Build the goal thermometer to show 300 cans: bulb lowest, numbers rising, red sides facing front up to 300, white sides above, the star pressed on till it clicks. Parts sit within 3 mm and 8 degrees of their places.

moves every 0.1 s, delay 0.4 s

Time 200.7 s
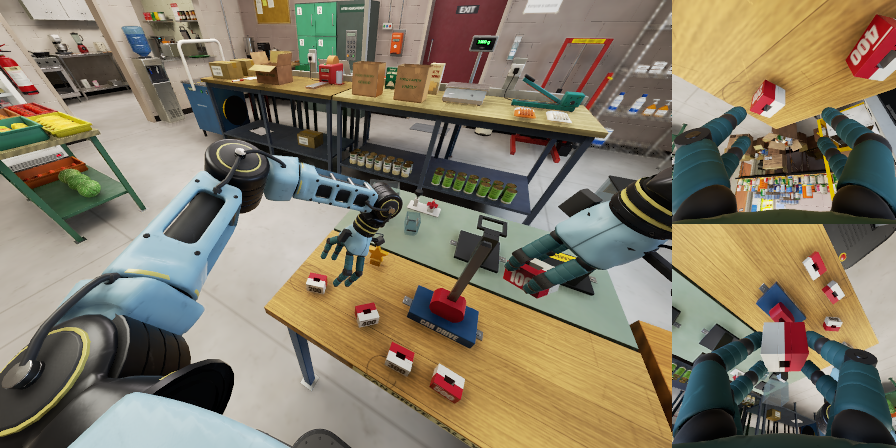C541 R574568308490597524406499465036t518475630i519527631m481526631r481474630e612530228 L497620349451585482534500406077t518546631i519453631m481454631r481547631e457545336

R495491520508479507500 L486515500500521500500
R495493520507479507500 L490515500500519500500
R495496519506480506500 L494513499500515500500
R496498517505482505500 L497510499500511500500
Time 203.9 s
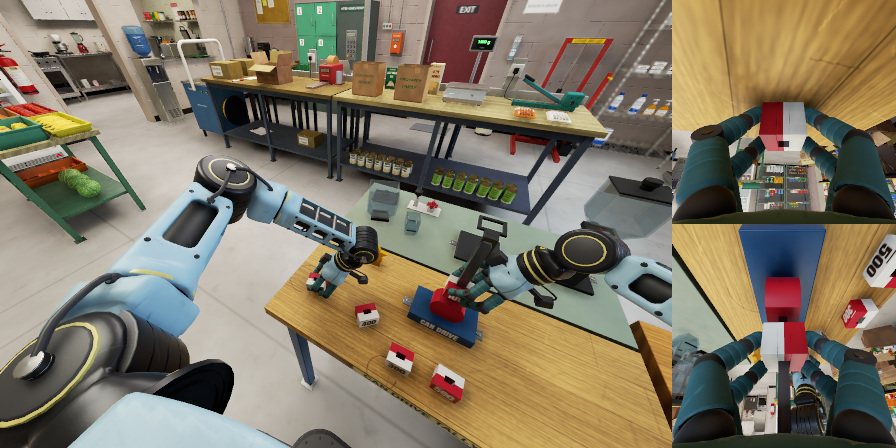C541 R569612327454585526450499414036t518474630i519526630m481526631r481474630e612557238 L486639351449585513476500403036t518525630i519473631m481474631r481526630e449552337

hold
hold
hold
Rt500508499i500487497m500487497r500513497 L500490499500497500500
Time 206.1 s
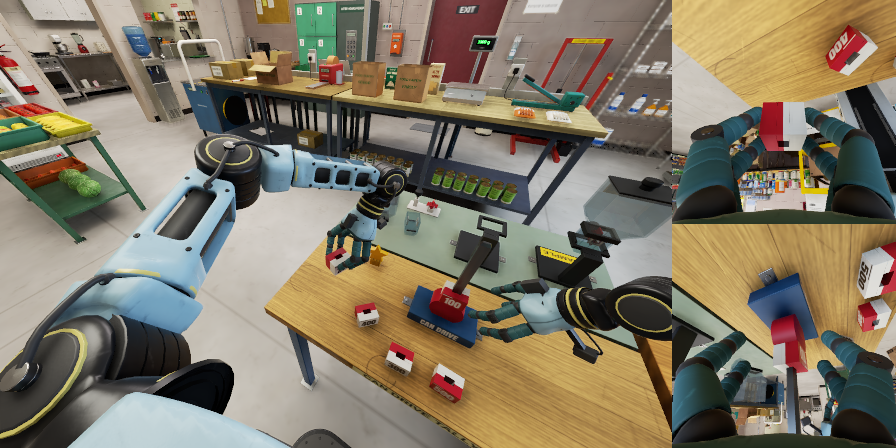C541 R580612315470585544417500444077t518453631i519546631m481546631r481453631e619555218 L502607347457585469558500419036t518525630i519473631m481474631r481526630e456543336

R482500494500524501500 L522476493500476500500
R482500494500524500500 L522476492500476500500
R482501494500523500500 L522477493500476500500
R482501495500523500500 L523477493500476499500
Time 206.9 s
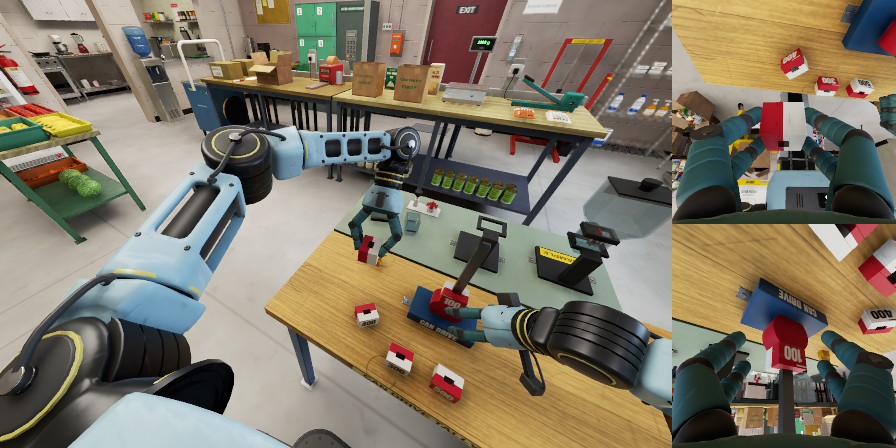C541 R569613310498585553400500497077t518453631i519546631m481546631r481453631e618554223 L519590342481585451593501464036t518525630i519473631m481474631r481526630e461539334

R482501495500523500500 L524478491500477499500e501487495
R482501495500523500500 L524478491500477499500
R482502495500523500500 L524479491500476499500
R482502496500523500500 L525479491499476500500
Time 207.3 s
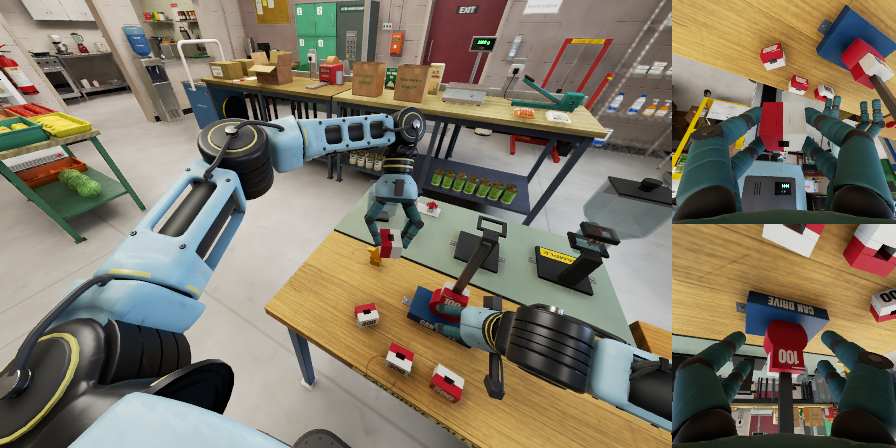C541 R563614309513585551403500526077t518453631i519546631m481546631r481453631e615555233 L528582340496585448600501493036t518525630i519473631m481474631r481526630e462536333

R482502496500523500500 L526480491499476500500
R482502496500524500500 L527481490500476500500
R482503495500524500500e473508528 L527482490500476500500
R482503495500523500500e472498527 L527483490500476499500
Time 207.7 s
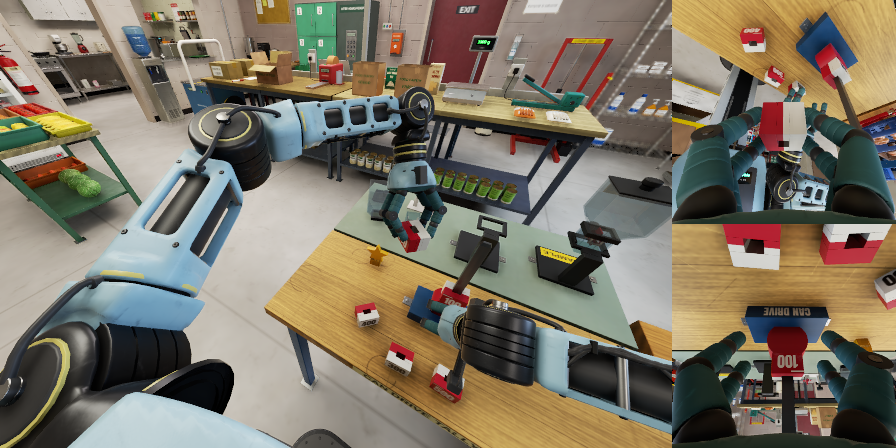C541 R558614307527585545414500551077t518453631i519546631m481546631r481453631e608556245 L537574337511585449598500521036t518525630i519473631m481474631r481526630e462531332

R483503495500523500500e472490525 L528484490500476499500
R483503496500523500500e471483524 L529486490500476499500
R484504496500523500500e471480522 L530488490500476500500e505492494
R484505496500523500500e470480519 L528492489500478500500e510489491
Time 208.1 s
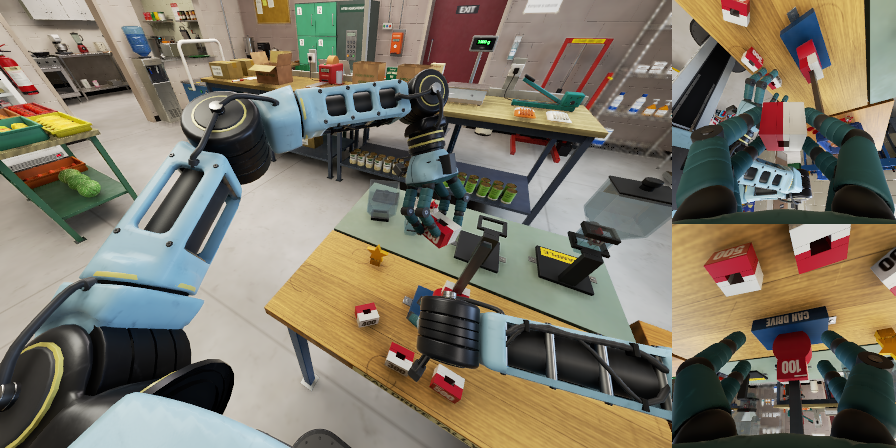C541 R552615306539585536433500574077t518453631i519546631m481546631r481453631e600559255 L547568334525585454587501549036t518525630i519473631m481474631r481526630e463527330

R484505496500523500500e470481517 L526495490500481499500
R484505496500523500500e470484515 L521498492501485499500
R484506496500523500500e472484512 L516499494500488499500
R485507497501523501500e476495510 L509500496500493500500
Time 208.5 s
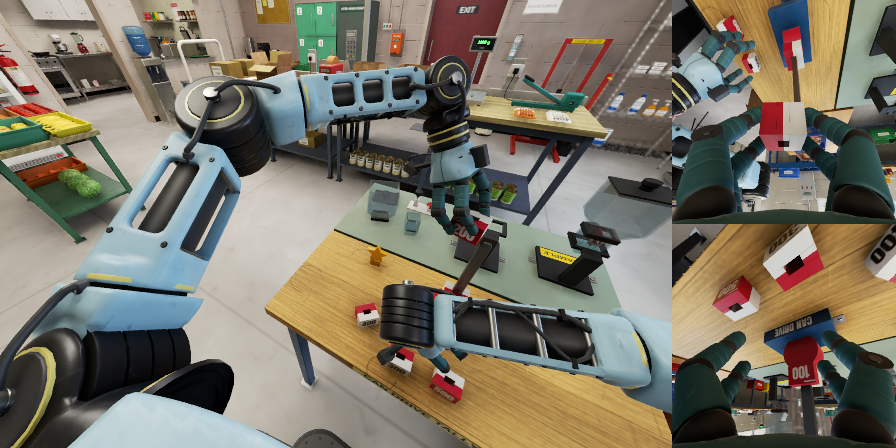C541 R546617304547585523456500590077t518453631i519546631m481546631r481453631e589555264 L558563331538585463570500572036t518525630i519473631m481474631r481526630e464523328

R486508497501523501500e478504509
R487509497500523501500
R488511497500523500500
R490512497500523500500
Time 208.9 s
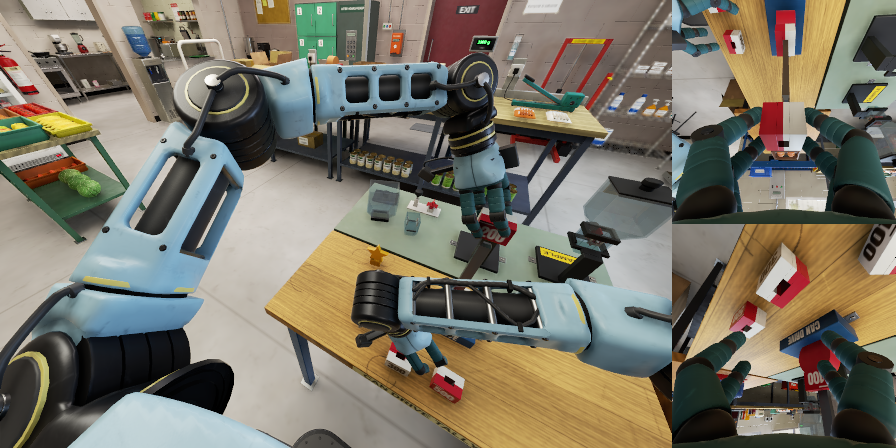C541 R541619303553585509483500599077t518453631i519546631m481546631r481453631e579549270 L566562329545585471554500584036t518525630i519473631m481474631r481526630e467520325

R491513497500522500500
R493513498500521500500
R496513498500519500500
R498511499501515500500
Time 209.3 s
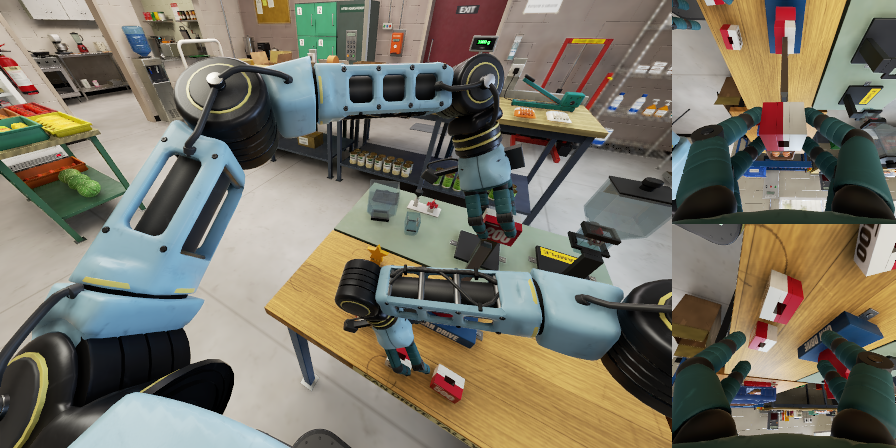C541 R536622302553585494511500599077t518453631i519546631m481546631r481453631e572551272 L567562329545585472551500586036t518525630i519473631m481474631r481526630e468519324

R499508499501511501500
R500504499
R500502499500503500500
hold
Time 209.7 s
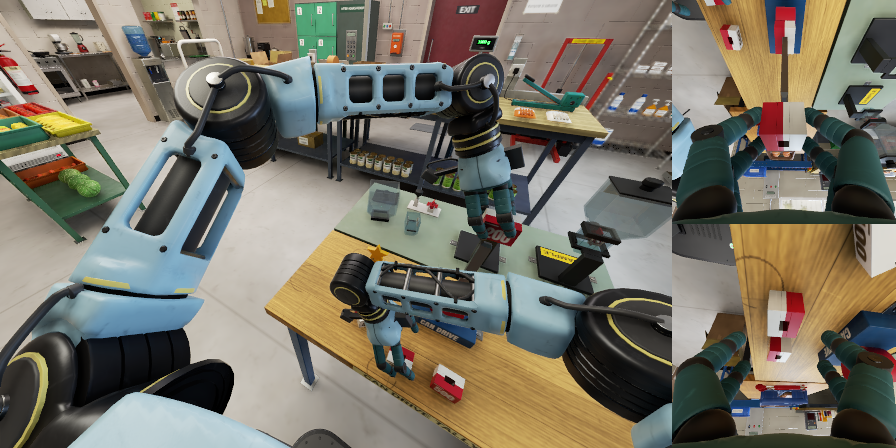C541 R533627301550585480537500593077t518453631i519546631m481546631r481453631e568557274 L567562329545585472552500586036t518525630i519473631m481474631r481526630e468519324

hold
hold
R500511499t500507500i500494500m500494500r500506500 L500506499
R500521499t500513500i500488500m500488500r500512500 L500513499500501500500
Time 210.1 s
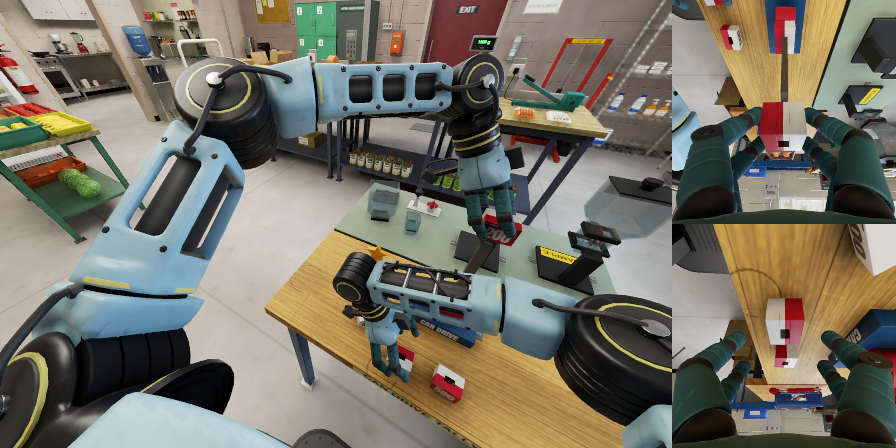C541 R533629301547585476546500589077t518453631i519546631m481546631r481453631e568559274 L567562329545585472552500586036t518525630i519473631m481474631r481526630e468519324

R500526499t500513500i500488500m500488500r500512500 L500516500
R500522499t500512500i500488500m500488500r500512500 L500514500
R500515499t500512500i500488500m500488500r500512500 L500511499
R500508498t500504500i500492500m500492500r500508500 L500510498
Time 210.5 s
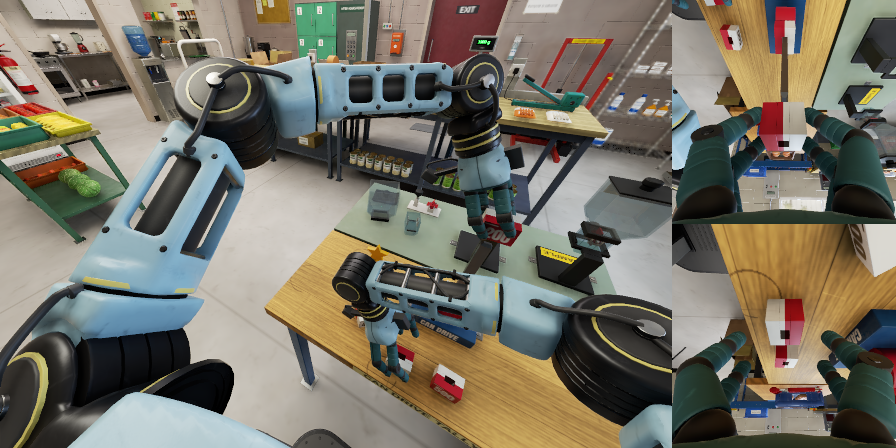C541 R533630301547585475546500589075t518455631i519545631m481545631r481454631e567559274 L567562329545585472552500586036t518525630i519473631m481474631r481526630e468519325

Rt500505499i500492498m500492498r500508498 L500511498
Rt500510498i500484496m500484496r500516496 L500514498
Rt500517495i500476492m500476492r500524492 L500521498
Rt500517495i500476492m500475492r500524492 L500529499
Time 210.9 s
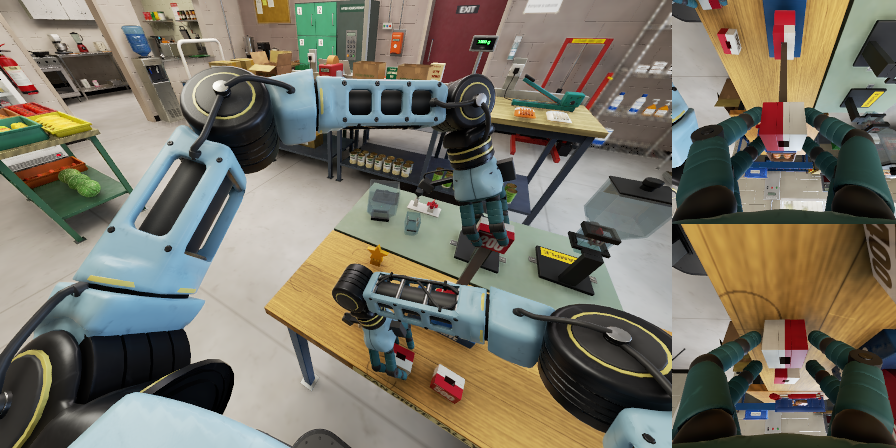C541 R533638301547584475546500589044t518471631i519531631m481531631r481469631e565564273 L567568329545585472552501585036t518525630i519473631m481474631r481526630e468521326

Ri500476492 L500538499
L500545499
L500549499
L500550499500500500500
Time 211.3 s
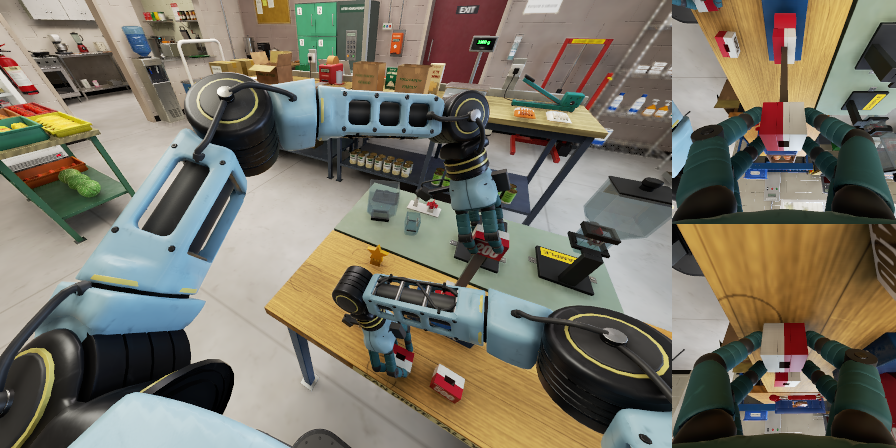C541 R533639301547585475546500589036t518474631i519527631m481527631r481474631e565564274 L567573329545585472552501585036t518525630i519473631m481474631r481526630e468523327

L500548499e506519505
L500544499
L500535499
L500526499
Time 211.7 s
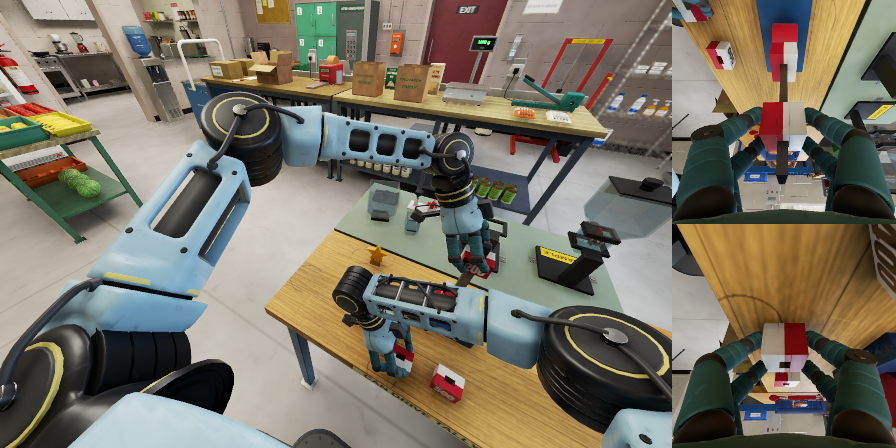C541 R533639301547585475546500589036t518475630i519527631m481526631r481474631e565564274 L567588329545585472553501585036t518525630i519473631m481474631r481526630e468529329

L500516499
L500510498
hold
hold
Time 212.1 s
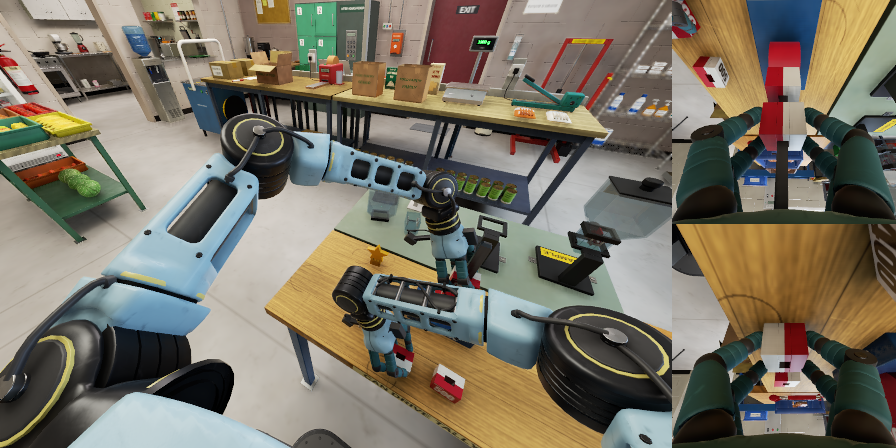C541 R533639301547585475546500589036t518475630i519527631m481526631r481474631e565564274 L567604329545585471553501585036t518525630i519473631m481474631r481526630e470535331

L500501499
hold
hold
R501491499500497500500e503491500 L499501499t500492498i500514497m500513497r500487497
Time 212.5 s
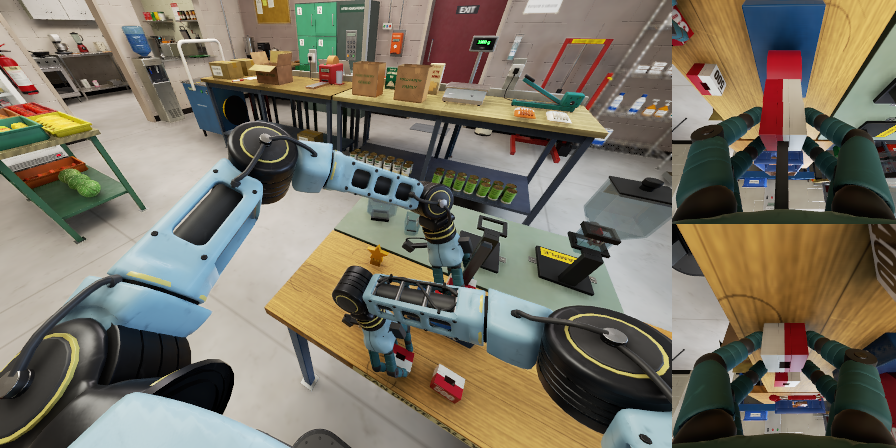C541 R533639301547585475546500589036t518475630i519527631m481526631r481474631e565564274 L567608329545585472552501585036t518525630i519473631m481474631r481526630e471537332

R501482499500493500500e504486501 Lt500501500i500501500m500501500r500501500
R500475499500487500500e505481501 L498501500t500502500i500498500m500498500r500502500
R499474498500482500500e506480500 L496500501t500504500i500496500m500496500r500504500
R499474498500478500500 L488498506t500510500i500490500m500490500r500510500
R500475498500477500500 L478494512500501500500t500520500i500481500m500481500r500519500
R502475499500477500500 L470491516501505501500t500516501i500485500m500484500r500516500
